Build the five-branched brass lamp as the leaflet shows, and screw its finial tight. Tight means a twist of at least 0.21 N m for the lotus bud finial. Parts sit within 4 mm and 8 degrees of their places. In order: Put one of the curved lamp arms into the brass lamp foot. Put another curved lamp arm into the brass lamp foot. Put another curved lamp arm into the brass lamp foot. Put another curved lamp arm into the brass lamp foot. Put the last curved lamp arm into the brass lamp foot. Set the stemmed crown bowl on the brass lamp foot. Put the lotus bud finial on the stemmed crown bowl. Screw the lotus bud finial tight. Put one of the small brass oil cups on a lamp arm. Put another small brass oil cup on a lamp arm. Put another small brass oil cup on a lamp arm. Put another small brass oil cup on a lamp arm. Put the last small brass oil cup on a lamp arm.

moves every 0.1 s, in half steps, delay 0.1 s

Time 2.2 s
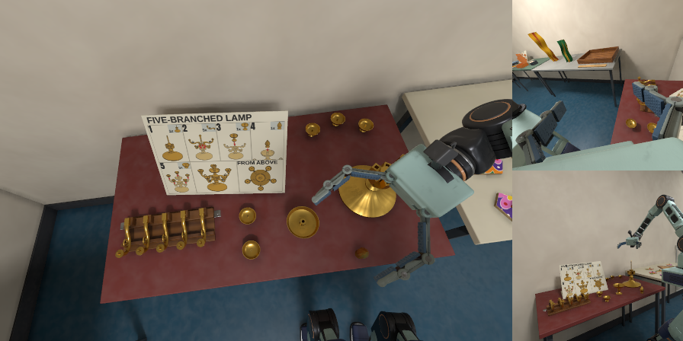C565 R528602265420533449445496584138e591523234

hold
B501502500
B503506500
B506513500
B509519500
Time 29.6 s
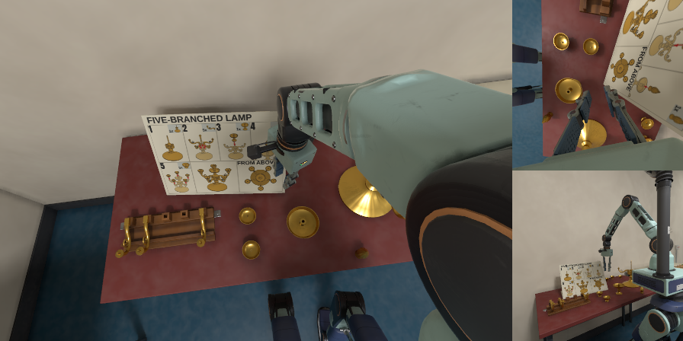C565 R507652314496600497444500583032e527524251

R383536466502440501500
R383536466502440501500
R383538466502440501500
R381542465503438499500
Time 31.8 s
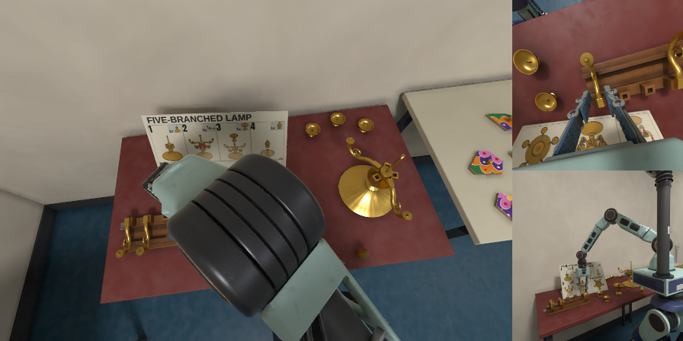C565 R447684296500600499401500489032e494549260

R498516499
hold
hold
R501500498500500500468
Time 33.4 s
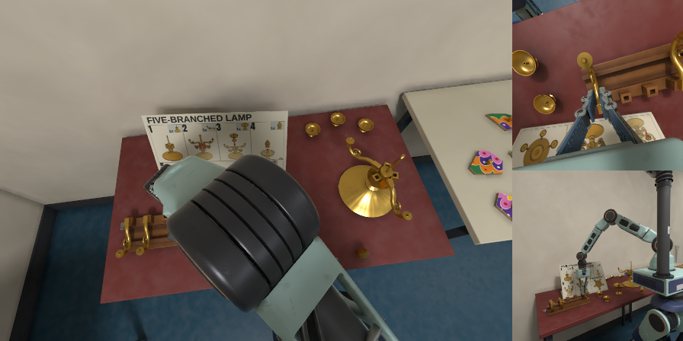C565 R447684296500600499401499489011e494549260

R519440506498490499500
R544432514498478499500
R571428522496466499500
R592432528496458499500
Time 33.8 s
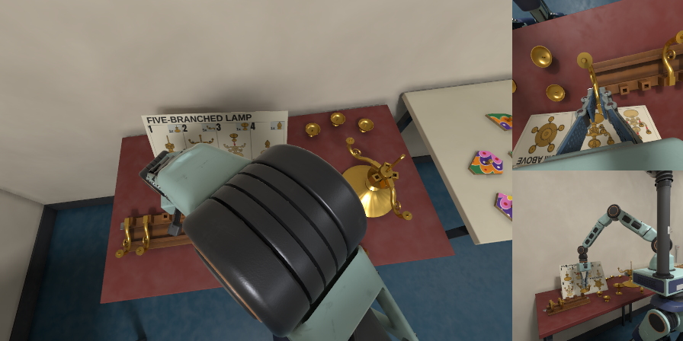C565 R451671297500600499402500480011e501541257

R601442531496454499500
R606452535496452499500
R610458538497452497500
R611464539497454497500
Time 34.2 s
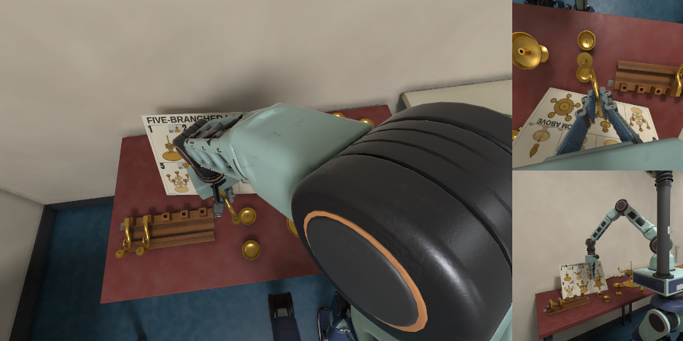C565 R473658304501600498414499449011e518531258

R610468538497456497500
R611472541499456497500
R612474543499458497500
R612476543500460500500
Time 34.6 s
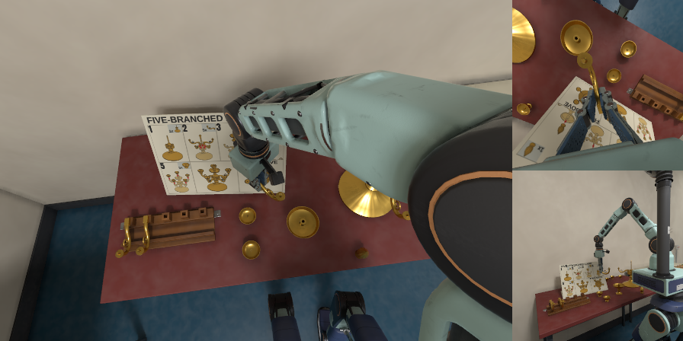C565 R497651313503600497436500423011e533528257

R614478546500462500500
R612480543500462500500
R612482543500462500500
R614484546500462500500e563508507
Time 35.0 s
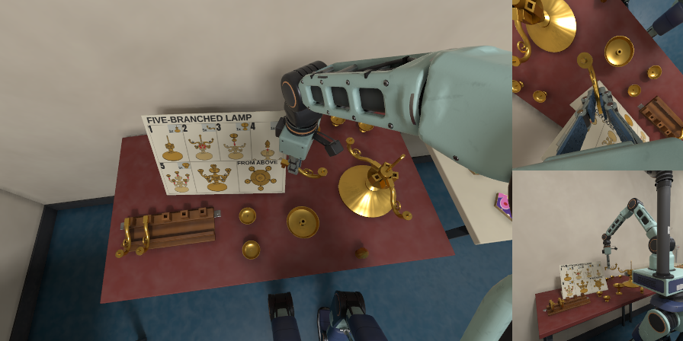C565 R521647323503600498461499408011e545527258

R614486544500462500500
R616488544502460501500
R613490541502458501500
R613492541502456501500
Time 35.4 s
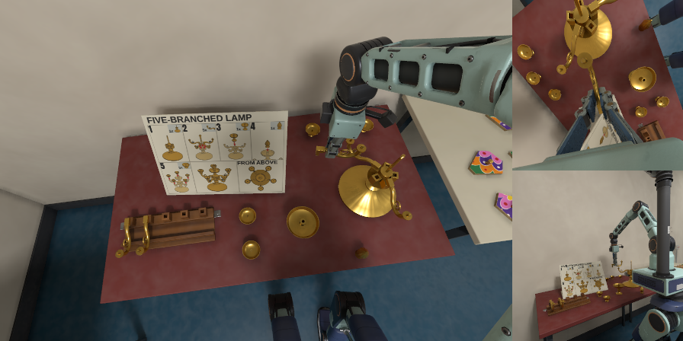C565 R546644333502600499489499401011e559529259

R616496538499452502500
R616502532499444502500
R614506525502436501500
R603514511502428501500
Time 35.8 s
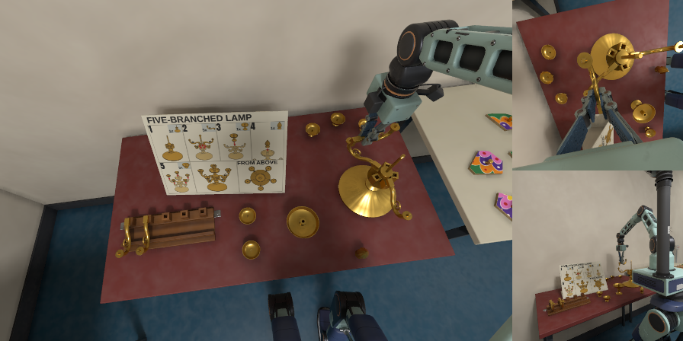C565 R571643341501600499526499404011e573536262

R590522499502422501500
R568530483500424500500
R546534474500434500500
R523534474500454500500
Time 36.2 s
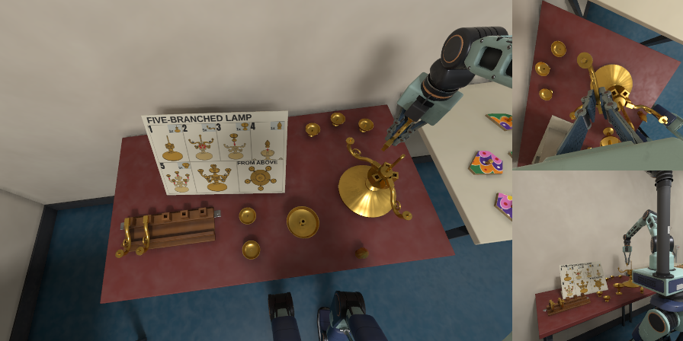C565 R590648342499600500573501431011e586543261

R507528479500474500500
R498518487500488500500
R496508492
hold
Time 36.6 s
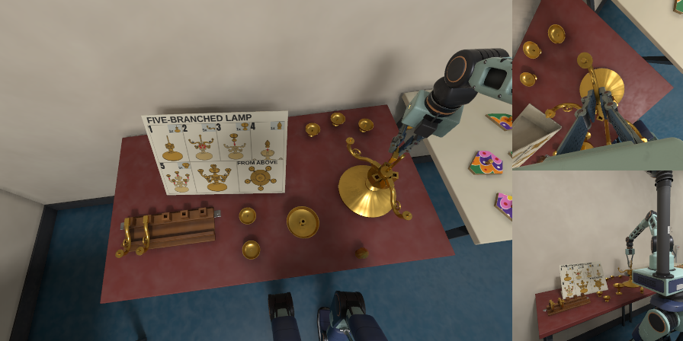C565 R593654337499600500587501451011e590544259

R499500497
hold
R500500500
hold
hold
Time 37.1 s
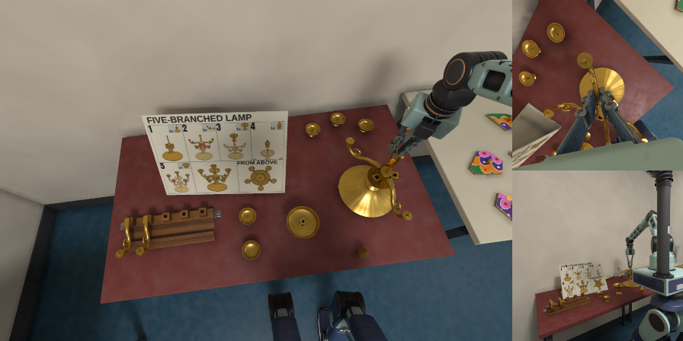C565 R593655337499600500587501451011e590544259

R500498500503498499500
hold
R500498500500500500500
hold
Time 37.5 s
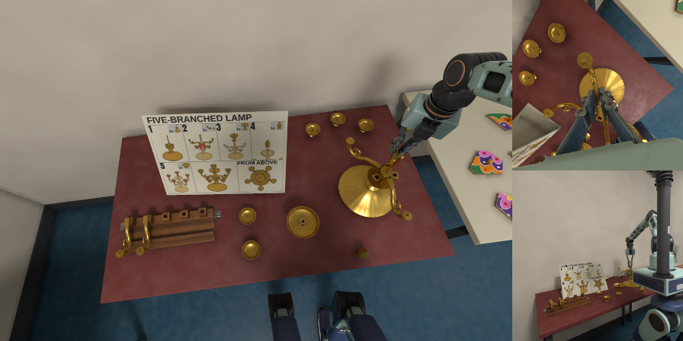C565 R593655337500600501587501451011e590544258

hold
R501502498503500499500
R501506496503502499500
R501510496
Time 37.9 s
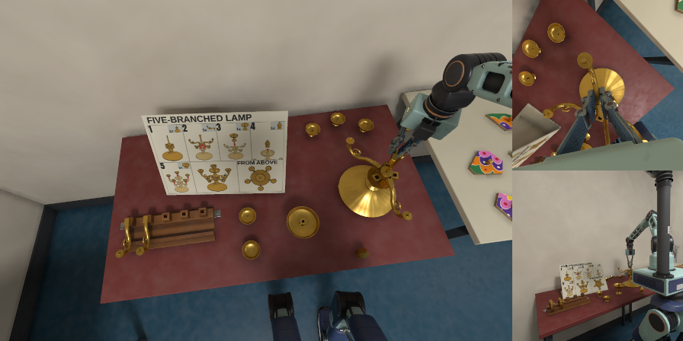C565 R593655337500600501587501451011e590544258

R501514498
R500518500
R500518500
R500518500
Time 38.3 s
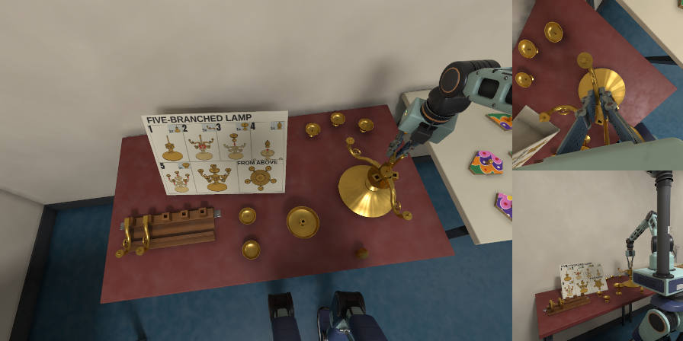C565 R593659336500600501587501450011e591545259

R500520500
R500518500
R500512500
R500504500
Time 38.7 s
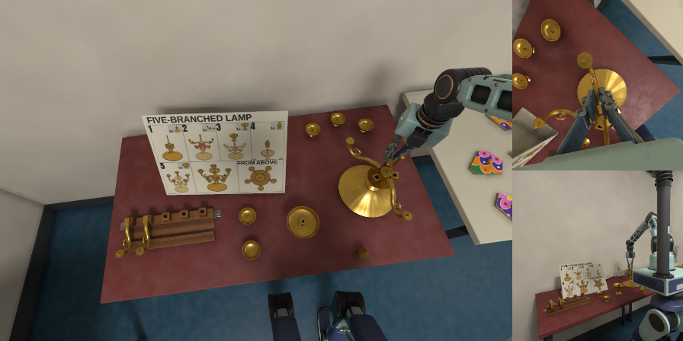C565 R593663336500600501587501450011e591547261

hold
hold
R500502500500500500521
hold
R500500500
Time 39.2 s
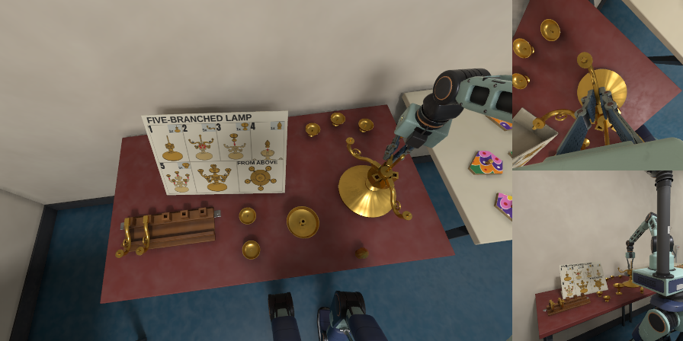C565 R593663336500600501587501450013e591547261

hold
hold
hold
R500490500
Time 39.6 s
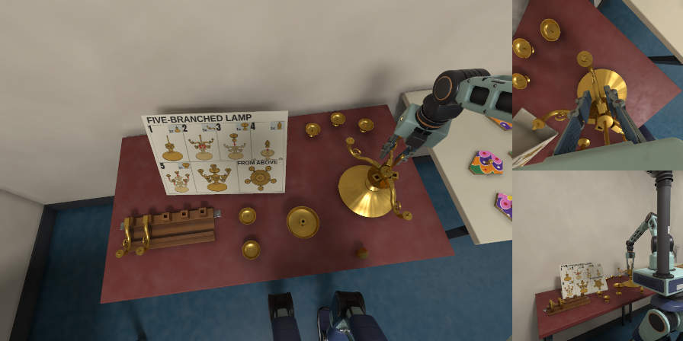C565 R593663336500600501587501450032e591547261

R500474500
R492452504500506500500
R480432511497518501500
R455426517497534501500
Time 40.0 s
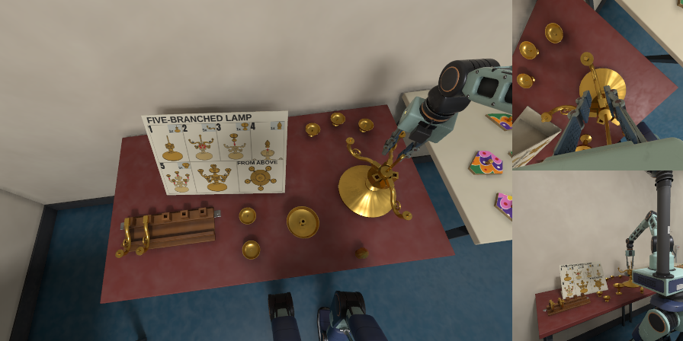C565 R592656337500600501585501447032e590544259

R427434519495554503500
R403446516495566503500
R391460506497570503500
R386468490499568502500
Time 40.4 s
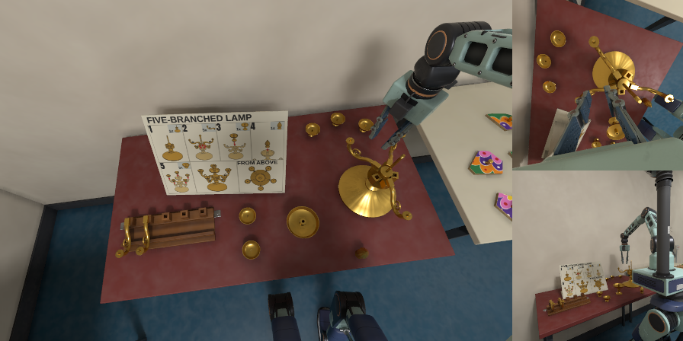C565 R575642340498600499557500418032e580538260

R384474476500566500500
R383480466500562500500
R383486459501558498500
R385488454499554497500
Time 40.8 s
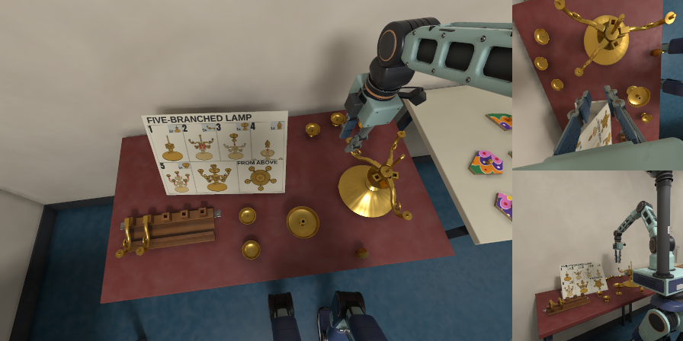C565 R550637334498600501512501401032e565529257

R388490450499552497500
R391494447498548499500
R391496445498546499500
R387500446500546500500
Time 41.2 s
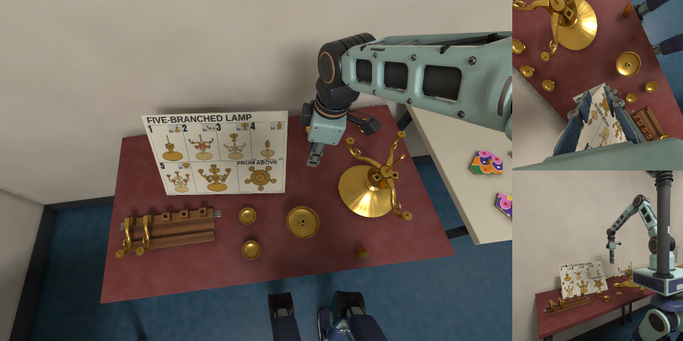C565 R526636323500600501475500403032e552522251

R388502444500544500500
R389506445499542502500
R391508447501540504500
R389512447501538504500
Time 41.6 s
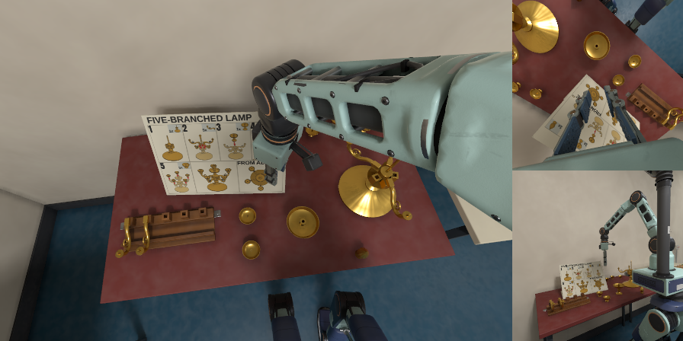C565 R501637311500600501445501417032e540520246

R390514449503538505500
R390518451504536508500e461504496
R389522453508534509500e459506496
R388528455510534509500
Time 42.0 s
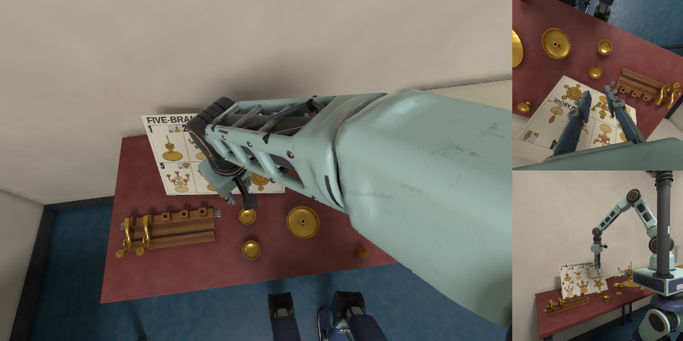C565 R477640299497600504424500435032e531520245

R389530459513532510500
R394534465515530511500
R402534472516526509500
R408536478518522510500
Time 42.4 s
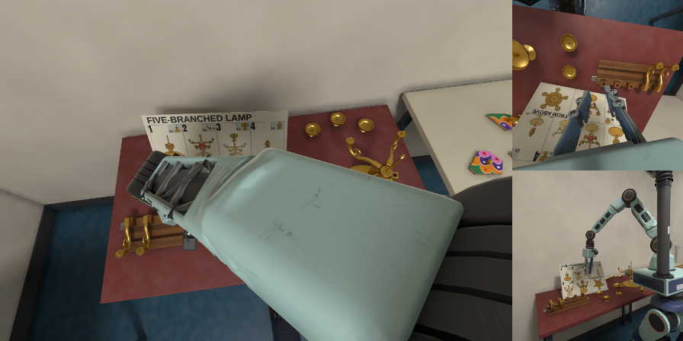C565 R454647291493599515411501454032e518522243

R418536481518520510500
R421534484518518510500
R426534488520516508500
R430538489521514507500
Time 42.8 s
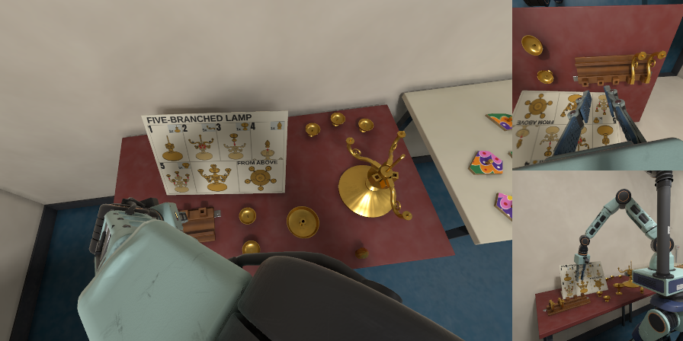C565 R436655286490595529405500468032e502527238

R428540490523514507500
R426542494524514505500
R423548497527514506500
R423554499529514507500
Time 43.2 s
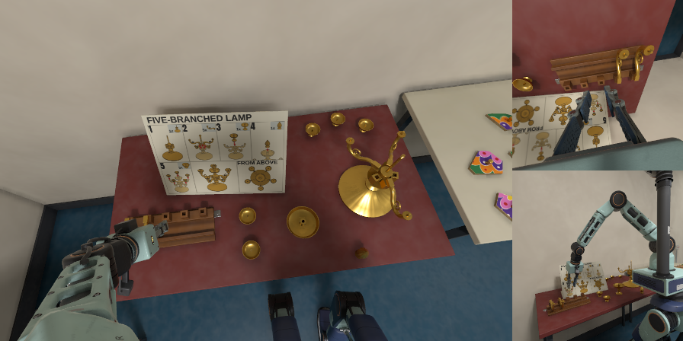C565 R420664284490589545402500478032e483536226

R420558500532514506500
R434552505528510504500
R456540505520506504500
R477526507511504504500
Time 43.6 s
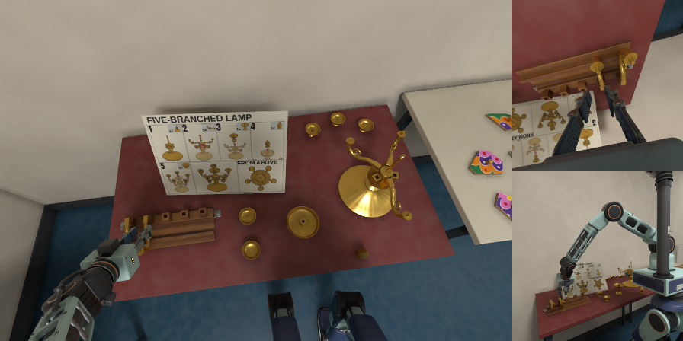C565 R405676283492578562401500487032e465556211

R489516507
R496508505
hold
hold
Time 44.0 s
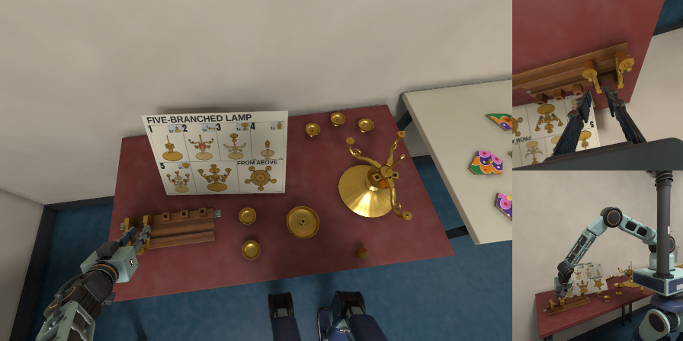C565 R403679284492576565401500488032e462563208

hold
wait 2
R500516506502500501500
R499530510
R498542512
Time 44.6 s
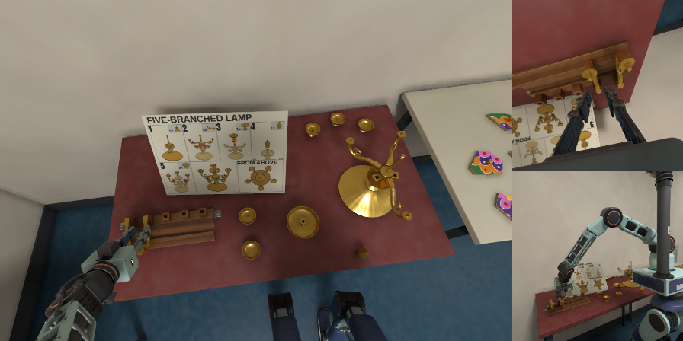C565 R403680285492576565401499488032e461564208

R498540514
R499528510
R498512506
R499504502
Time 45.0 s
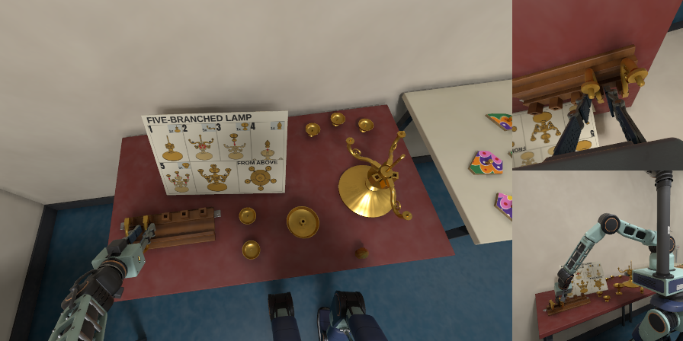C565 R403688287492575565401500488032e459571209

hold
R500500500
R500498500500500500468
hold
